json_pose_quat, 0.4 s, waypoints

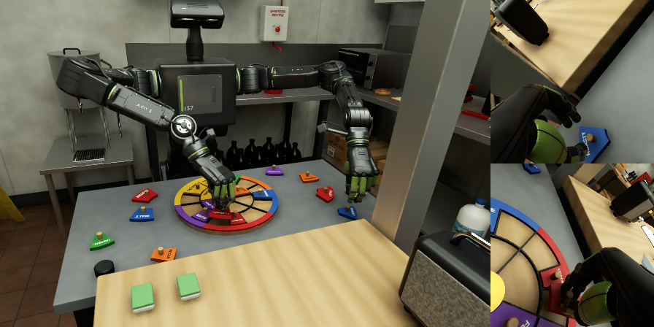R 544 -49 61, 15 -4 -99, 74 67 9, 2, tips 15 37 124, 24 56 126, 6 53 125, -10 43 56, -22 42 51. L 616 316 66, 4 -2 -100, -93 35 -5, 28, tips 15 -25 124, 23 -68 126, 6 -68 125, -10 -40 66, -22 -39 60. Base. Camera 1225 -246 522, -84 32 -43, 34 94 3
{"right": {"position": [0.544, -0.049, 0.061], "rotation": [0.078, 0.406, 0.911, 0.013], "gripper": 0.002, "thumb": [0.015, 0.037, 0.124], "index": [0.024, 0.056, 0.126], "middle": [0.006, 0.053, 0.125], "ring": [-0.010, 0.043, 0.056], "little": [-0.022, 0.042, 0.051]}, "left": {"position": [0.616, 0.316, 0.066], "rotation": [0.012, -0.568, 0.823, -0.020], "gripper": 0.028, "thumb": [0.015, -0.025, 0.124], "index": [0.023, -0.068, 0.126], "middle": [0.006, -0.068, 0.125], "ring": [-0.010, -0.040, 0.066], "little": [-0.022, -0.039, 0.060]}, "base": [0.000, 0.000, 0.000]}

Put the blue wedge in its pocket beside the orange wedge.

{"right": {"position": [0.545, -0.050, 0.053], "rotation": [0.095, 0.405, 0.909, 0.016], "gripper": 0.000, "thumb": [0.016, 0.049, 0.120], "index": [0.022, 0.048, 0.123], "middle": [0.006, 0.048, 0.123], "ring": [-0.011, 0.043, 0.056], "little": [-0.022, 0.041, 0.051]}, "left": {"position": [0.617, 0.321, 0.065], "rotation": [0.011, -0.574, 0.819, -0.019], "thumb": [0.015, -0.024, 0.124], "index": [0.023, -0.069, 0.125], "little": [-0.021, -0.039, 0.060]}}
